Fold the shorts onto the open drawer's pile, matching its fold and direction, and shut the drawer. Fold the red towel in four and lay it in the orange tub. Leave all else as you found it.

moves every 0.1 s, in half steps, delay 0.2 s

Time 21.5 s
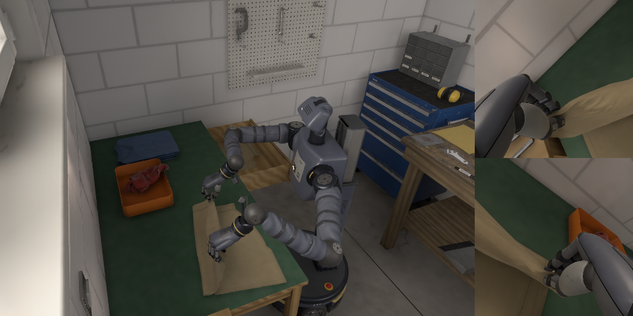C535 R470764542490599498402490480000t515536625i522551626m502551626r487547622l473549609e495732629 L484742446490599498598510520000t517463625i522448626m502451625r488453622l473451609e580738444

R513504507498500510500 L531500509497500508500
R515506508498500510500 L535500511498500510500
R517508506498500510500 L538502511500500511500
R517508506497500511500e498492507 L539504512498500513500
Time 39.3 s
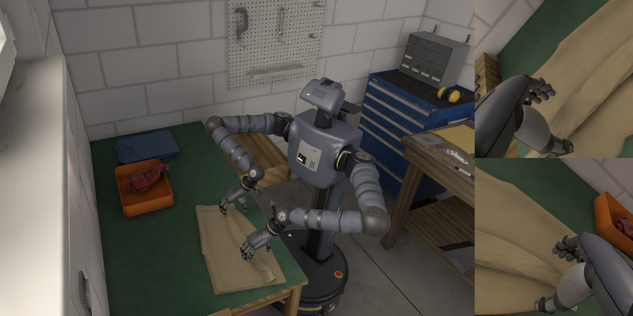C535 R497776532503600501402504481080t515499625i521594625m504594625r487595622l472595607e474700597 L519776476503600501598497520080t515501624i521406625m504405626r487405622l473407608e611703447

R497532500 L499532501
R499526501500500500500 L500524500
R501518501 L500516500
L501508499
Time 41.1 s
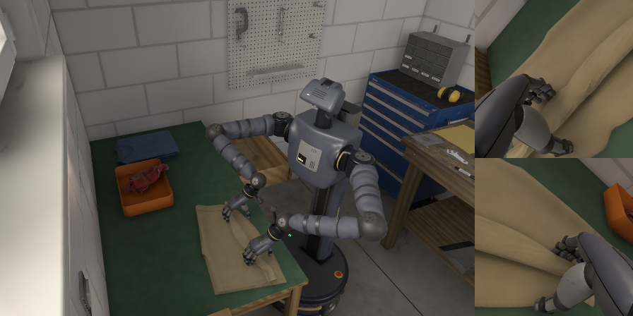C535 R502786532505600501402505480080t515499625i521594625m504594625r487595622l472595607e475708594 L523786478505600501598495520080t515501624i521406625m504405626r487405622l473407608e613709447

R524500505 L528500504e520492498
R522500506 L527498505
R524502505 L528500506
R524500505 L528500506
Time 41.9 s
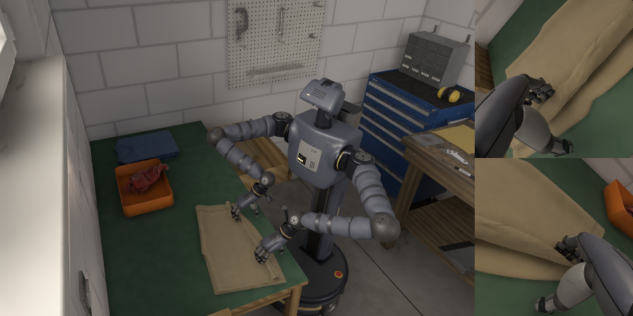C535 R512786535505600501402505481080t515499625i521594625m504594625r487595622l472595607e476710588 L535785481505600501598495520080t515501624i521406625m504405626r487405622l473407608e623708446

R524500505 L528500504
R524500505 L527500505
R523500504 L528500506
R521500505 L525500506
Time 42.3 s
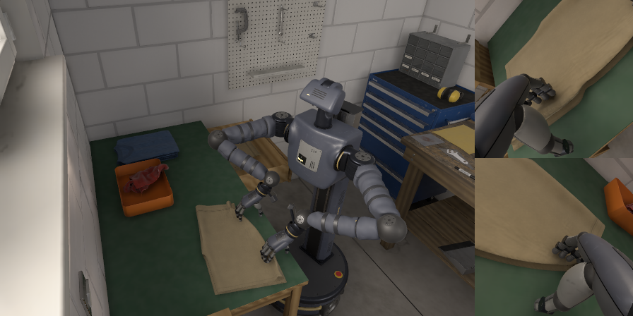C535 R517786535505600501402505480080t515499625i521594625m504594625r487595622l472595607e478711585 L541785482505600501598495520080t515501624i521406625m504405626r487405622l473407608e628709446

R520500503e506496483 L522500506
R517500503e509490480 L520500503
R513500502e508484482 L514500503
R507500502e503484489 L510500502
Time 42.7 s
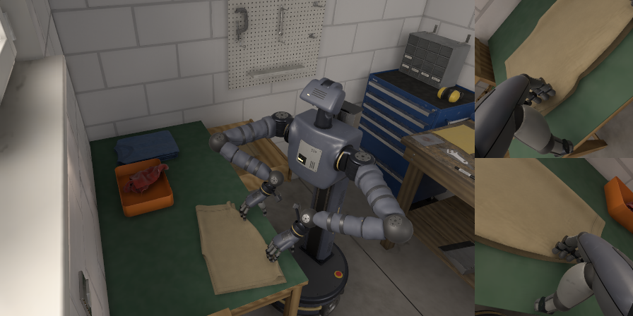C535 R521786536505600501402505480080t515499625i521594625m504594625r487595622l472595607e479712581 L547786483505600501598495520080t515501624i521406625m504405626r487405622l473407608e633709446

Re503492494
hold
hold
hold
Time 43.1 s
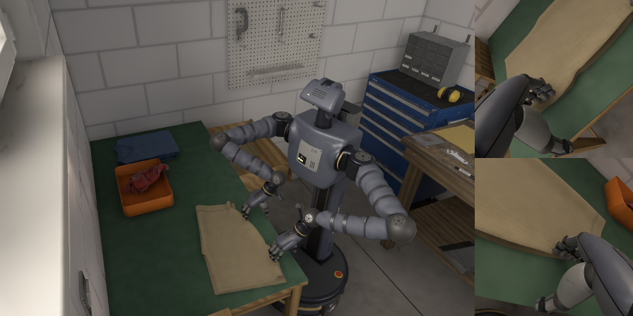C535 R523786537505600501402505481080t515499625i521594625m504594625r487595622l472595607e480709579 L549785483505600501598495520080t515501624i521406625m504405626r487405622l473407608e635709446

R498486504
R496472507
R493470510
R488476514
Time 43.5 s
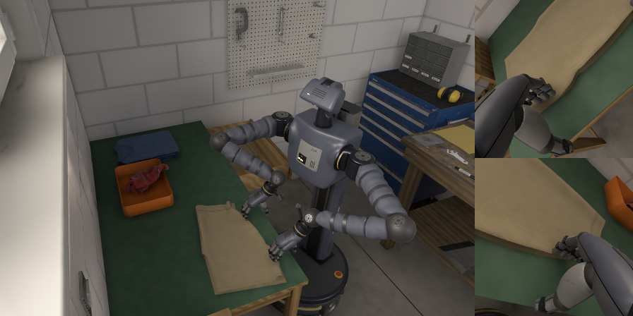C535 R523785537505600501402505480080t515499625i521594625m504594625r487595622l472595607e480709579 L549786483505600501598495520080t515501624i521406625m504405626r487405622l473407608e635709446

R480482516
R471486519
R458488523
R446490524
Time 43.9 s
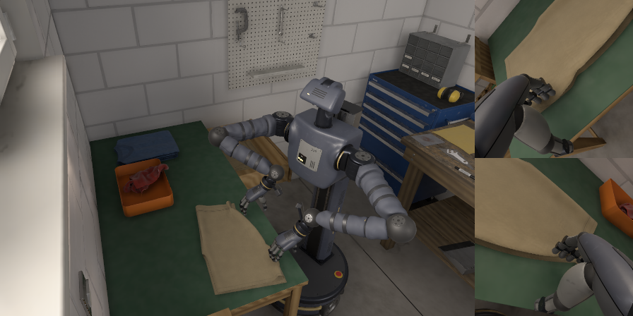C535 R520779539505600501402505480080t515499625i521594625m504594625r487595622l472595607e478705584 L549785483505600501598495520080t515501624i521406625m504405626r487405622l473407608e635709446

R438492525
R436492525
R440494527
R444498525
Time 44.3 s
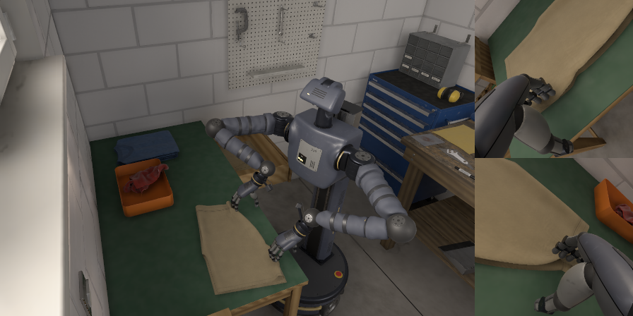C535 R509777544505600501402505480080t515499625i521594625m504594625r487595622l472595607e474701597 L549785483505600501598495520080t515501624i521406625m504405626r487405622l473407608e635709446

R448506527
R451512527
R461518523
R473524518
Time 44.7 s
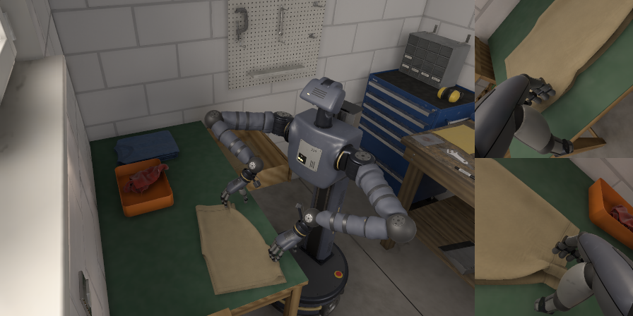C535 R497777550505600501402505480080t515499625i521594625m504594625r487595622l472595607e472699613 L549785483505600501598495520080t515501624i521406625m504405626r487405622l473407608e635709446

R486526511
R498526504
R504522502
R507518502
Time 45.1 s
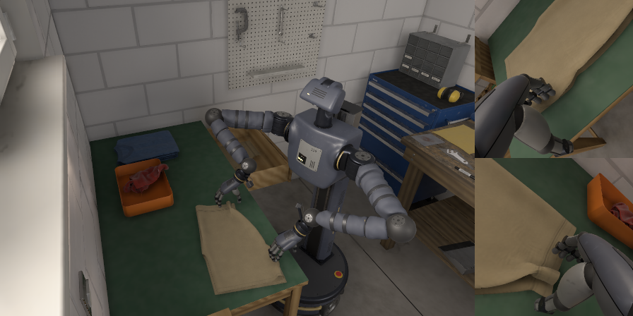C535 R491782554505600501402505480080t515499625i521594625m504594625r487595622l472595607e472701620 L549785483505600501598495520080t515501624i521406625m504405626r487405622l473407608e635709446

R510510502
R514504503
R518500505
R524500505
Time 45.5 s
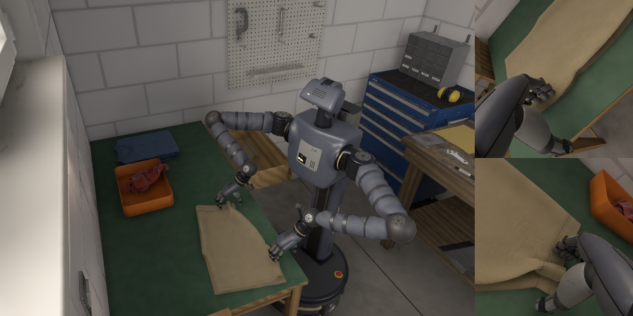C535 R492785554505600501402505480080t515499625i521594625m504594625r487595622l472595607e472704619 L549785483505600501598495520080t515501624i521406625m504405626r487405622l473407608e635709446

R527500505
R530502505m500500501e499500479
R532502508
R534500509 L500500500
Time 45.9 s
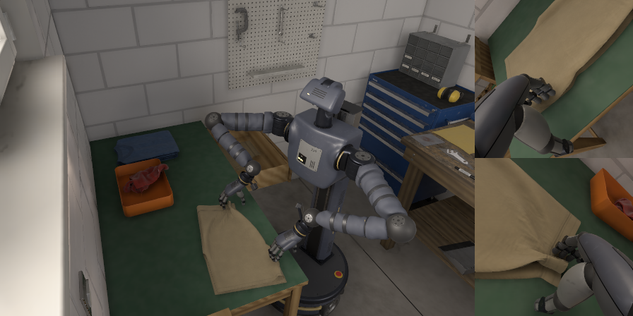C535 R497785555505600501402505481081t515499625i521594625m504595625r487595622l472595607e472705616 L549785483505600501598495520080t515501624i521406625m504405626r487405622l473407608e635709446

R534500507m500498500
R534500507
R532500505m500498500
R530500505
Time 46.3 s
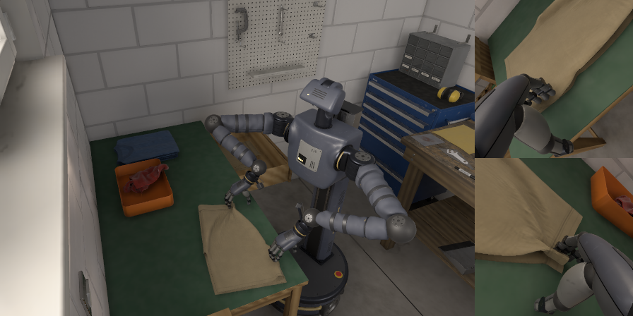C535 R504786557505600501402505480081t515499625i521594625m504596626r487595622l472595607e472706612 L549785483505600501598495520080t515501624i521406625m504405626r487405622l473407608e635709446

R525502504m500498500
R523500504
R518490502
R513484499m500500499
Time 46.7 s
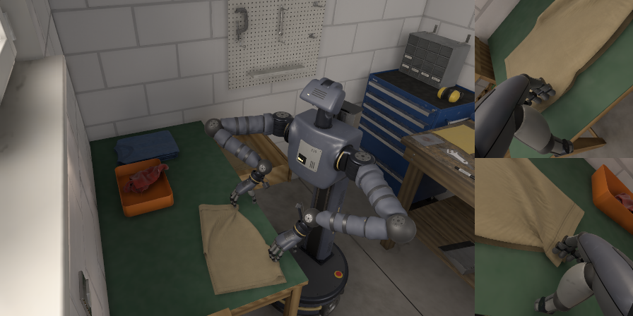C535 R510786558505600501402505481080t515499625i521594625m504594626r487595622l472595607e472708606 L549786483505600501598495520080t515501624i521406625m504405626r487405622l473407608e635710446

R507488499m500501500
hold
R500498500
hold
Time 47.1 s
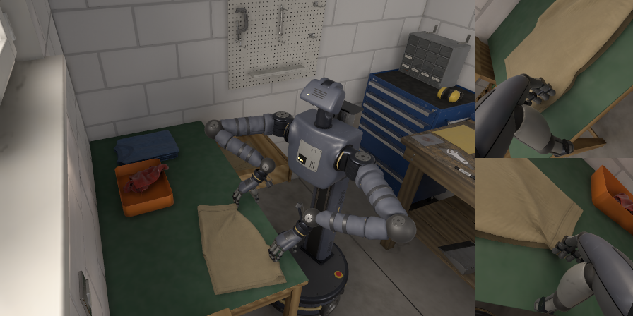C535 R513783558505600501402505481080t515499625i521594625m504594625r487595622l472595607e472708604 L549786483505600501598495520080t515501624i521406625m504405626r487405622l473407608e635710446

hold
hold
R489486494500496503500
R475472488500494506500
R458454482497490511500
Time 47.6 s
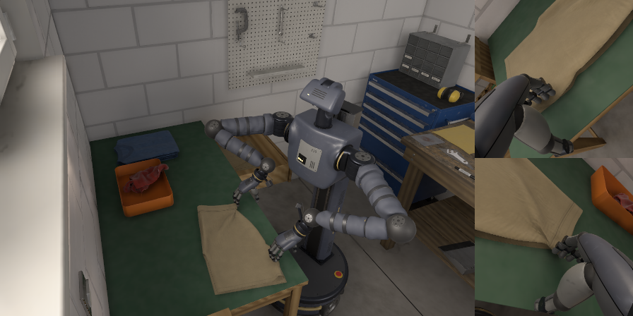C535 R513783558505600501402505480081t515499625i521594625m504594625r487595622l472595607e472708604 L549786483505600501598495520080t515501624i521406625m504405626r487405622l473407608e635710446

R444442479495484515500
R436442478494480517500
R431450480492478518500
R427456478490476518500
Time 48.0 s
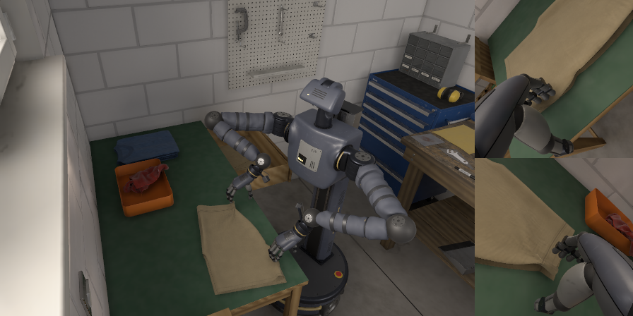C535 R503773553496600499404496471081t515499625i521594625m504594626r487595622l472595607e472699610 L549786483505600501598495520080t515501624i521406625m504405626r487405622l473407608e635710446

R426460477490476518500
R424466475491474517500e512482568
R423470474491474517500
R423474474491476517500
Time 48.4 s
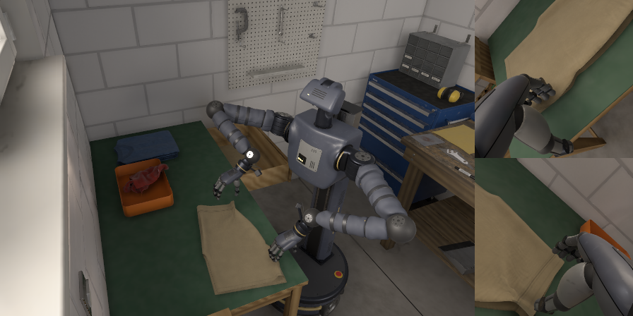C535 R487764548484598491412482455081t515499625i521594625m504594626r487595622l472595607e473693625 L549786483505600501598495520080t515501624i521406625m504405626r487405622l473407608e635710446

R426482477490478515500e510526557
R438490481493482513500e506530547
R456498489494486508500e506518527
R478500494e504506510
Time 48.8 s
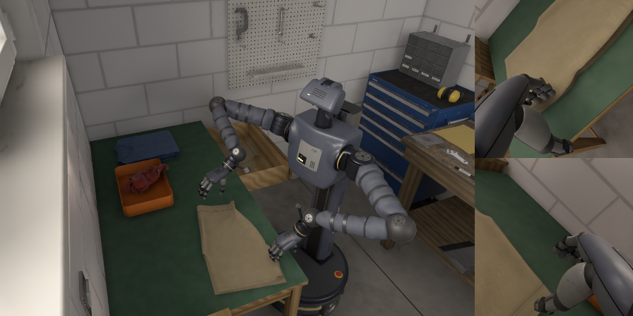C535 R470759543476595481424469443081t515499625i521594625m504594626r487595622l472595607e476693638 L549786483505600501598495520080t515501624i521406625m504405626r487405622l473407608e635709446

R494500497499498501500
hold
hold
hold
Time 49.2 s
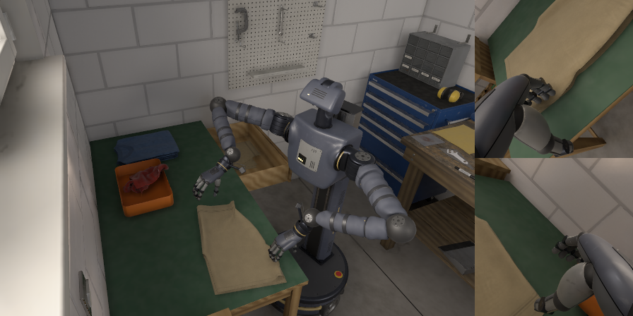C535 R466759541474594478428466439081t515499625i521594625m504594626r487595622l472595607e477695641 L549786483505600501598495520080t515501624i521406625m504405626r487405622l473407608e635709446

hold
R504502499499500496500
R507506496500502492500
R510510496499502487500
R514514492498502483500
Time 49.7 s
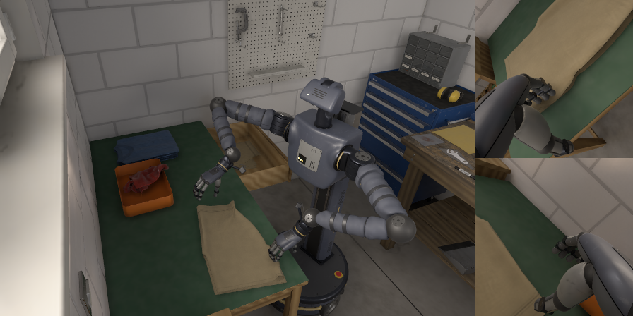C535 R467759541476595478427467440081t515499625i521594625m504594626r487595622l472595607e477696641 L549786483505600501598495520080t515501624i521406625m504405626r487405622l473407608e635709446

R519516491496502479500
R524518488498504474500
R530520485497504470500
R533518483495506466500
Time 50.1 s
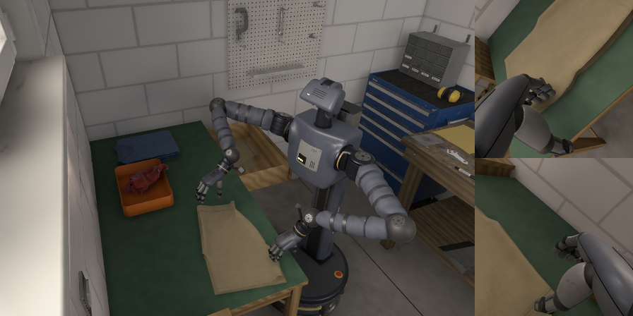C535 R470762539488597477422477442081t515499625i521594625m504594626r487595622l472595607e476696640 L549786483505600501598495520080t515501624i521406625m504405626r487405622l473407608e635709446

R537516481494506462500
R545514477493508457500
R549512473491510453500
R552506470490512449500
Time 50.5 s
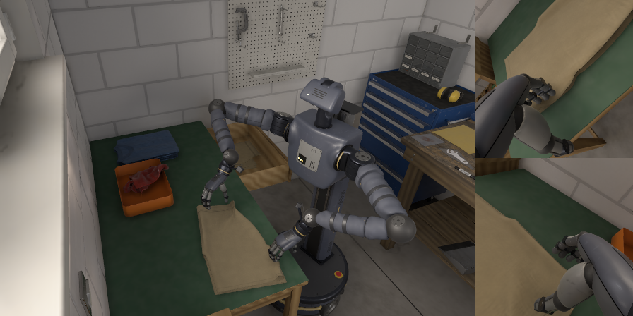C535 R479766535513596473416496446081t515499625i521594625m504594626r487595622l472595607e475697637 L549786483505600501598495520080t515501624i521406625m504405626r487405622l473407608e635709446

R553498466489514444500
R555490462489516442500
R556484458489518439500
R555474454486520436500
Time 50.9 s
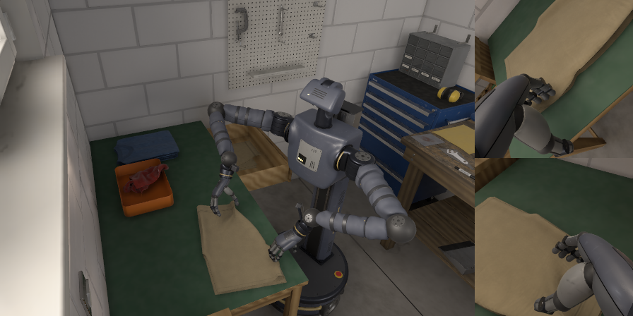C535 R491766528545582464415526453081t515499625i521594625m504594626r487595622l472595607e474699634 L549786483505600501598495520080t515501624i521406625m504405626r487405622l473407608e635709446

R551464449485522432500
R544454445485526429500
R536444442485528426500e496512476
R526438440485530423500e496512479
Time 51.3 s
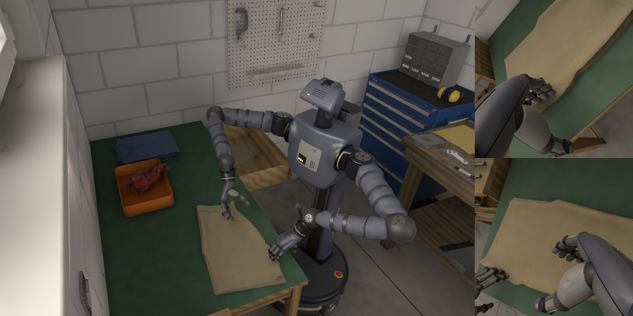C535 R504759517570549448430560461081t515499625i521594625m504594626r487595622l472595607e473702630 L549786483505600501598495520080t515501624i521406625m504405626r487405622l473407608e635709446

R513432438487534422500e495518477
R500430436487536419500e496522476
R485428437487538419500e498522477
R468430440488540418500e499526476
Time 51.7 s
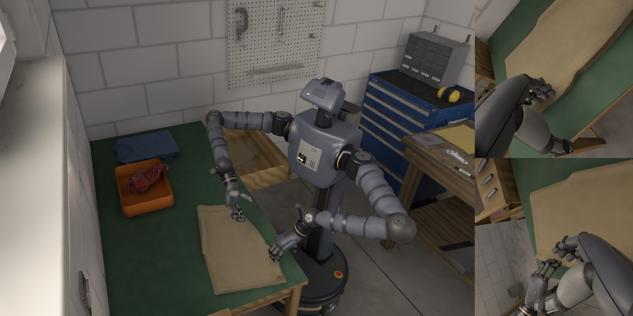C535 R508743503570502428464587466081t515499625i521594625m504594626r487595622l472595607e472705624 L549786483505600501598495520080t515501624i521406625m504405626r487405622l473407608e635709446

R454436445490540413500e499526482
R441446449491542412500
R428458453494544412500
R421470459496544414500
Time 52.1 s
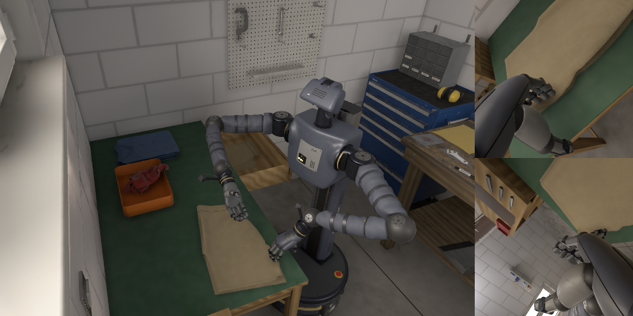C535 R499727490534461414511592463081t515499625i521594625m504594626r487595622l472595607e472710619 L549786483505600501598495520080t515501624i521406625m504405626r487405622l473407608e635709446

R415486468497544412500
R414502473500542412500e504526477
R416520481503542412500e505530479
R423538488505542412500e505528482
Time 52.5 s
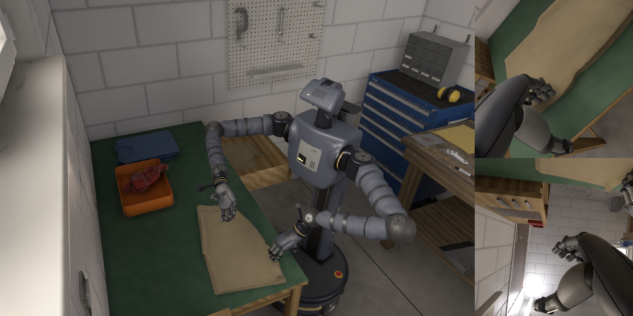C535 R480722481476456414551570450081t515499625i521594625m504594626r487595622l472595607e472715614 L549785483505600501598495520080t515501624i521406625m504405626r487405622l473407608e635710446

R431552494507540414500e506530480
R443562498508538415500e508532479
R456570503511536415500e508528482
R473576506512534417500e508526482
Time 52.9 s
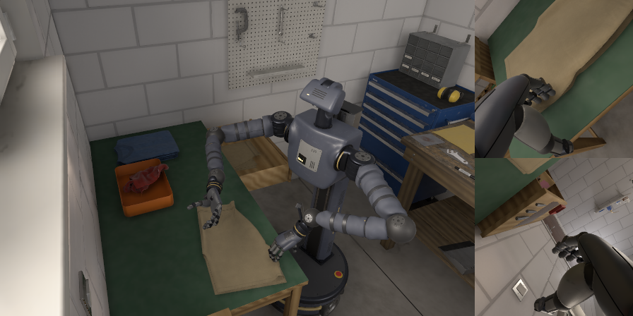C535 R462732479433489427567533434081t515499625i521594625m504594626r487595622l472595607e473721610 L549786483505600501598495520080t515501624i521406625m504405626r487405622l473407608e635710446

R484578509514532421500e508524485
R497578511514530424500e509526483
R508572512516526427500e509524483
R517566512516524430500e509522483
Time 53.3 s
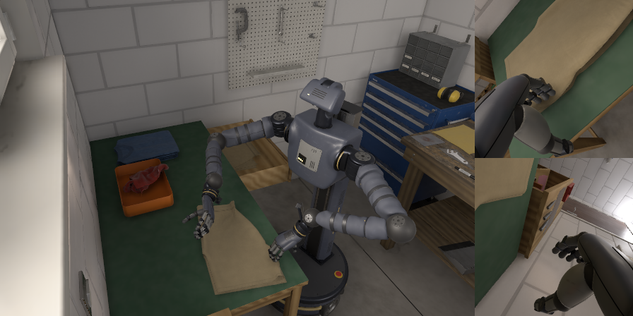C535 R456750482425540447559501419081t515499625i521594625m504594626r487595622l472595607e475727606 L549786483505600501598495520080t515501624i521406625m504405626r487405622l473407608e635709446

R522558512518522434500e508518482
R527548511517520440500e508514479
R527538508519518444500e508510476
R524526508520516448500e506504472
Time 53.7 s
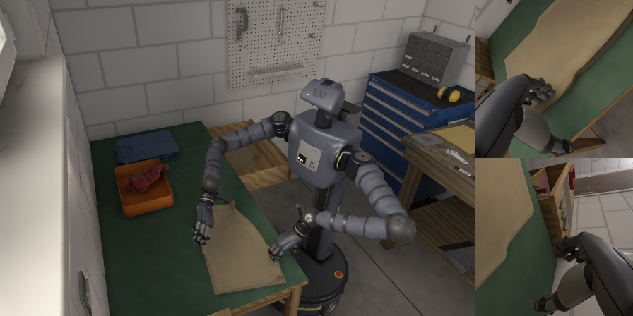C535 R461765485448578466540487409081t515499625i521594625m504594626r487595622l472595607e477732603 L549786483505600501598495520080t515501624i521406625m504405626r487405622l473407608e635710446

R521512505521514453500e507500469
R514500503521512461500e507494466
R510490502519508468500e507492466
R507486502516504476500
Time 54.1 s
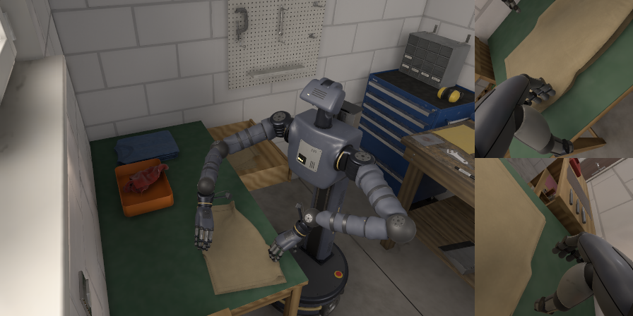C535 R467771487478596483524489404081t515499625i521594625m504594626r487595622l472595607e478733597 L549786483505600501598495520080t515501624i521406625m504405626r487405622l473407608e635710446

R506484500515502481500
R503482500512502486500
R503484500509502489500
R503490500506500492500
